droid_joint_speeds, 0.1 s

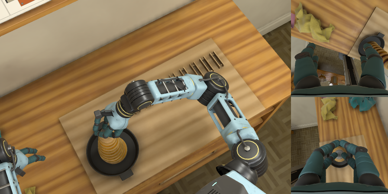R joints 66 36 -44 113 78 -88 97, 488 -47 304, 32 52 -79, 85 -52 0, 0, tips 19 -6 132, 19 7 132, -19 12 132, -19 -13 133. L joints 108 25 -98 54 -77 99 -61, 596 204 293, 0 0 -100, 0 -100 0, 112, tips 19 66 131, 19 -66 131, -19 -66 131, -19 66 131. Torso joints 733. Base. Camera 145 127 1408, 25 -29 -92, -78 -62 -2

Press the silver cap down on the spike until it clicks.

[0.00, 0.00, 0.00, 0.00, 0.00, 0.00, 0.00, 1.00, 0.000, 0.000, 0.000, 0.000, 0.000, 0.000, 0.000, 0.000, 0.000, 0.000, 0.000, 0.000, 0.01, 0.02, 0.00, 0.03, 0.00, 0.00, 0.02, 0.00, 0.000, 0.000, 0.000, 0.000, 0.000, 0.000, 0.000, 0.000, 0.000, 0.000, 0.000, 0.000, 0.001, 0.000, 0.000, 0.00]
